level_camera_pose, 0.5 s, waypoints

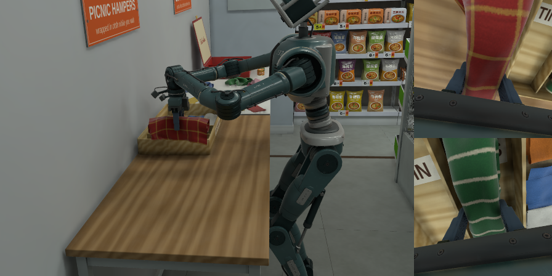R -150 634 1960, 0 100 -1, 14 1 99, 54. L -138 539 1680, 0 100 0, 13 0 99, 49. Base. Camera 706, -1 34 94, 100 4 0
R463659740500600499514501599054 L465635670500600500513500599049 B500500500

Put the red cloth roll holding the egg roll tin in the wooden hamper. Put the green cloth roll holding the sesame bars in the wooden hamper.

R463667743500600499514501599051 L465635670500600500513500599046
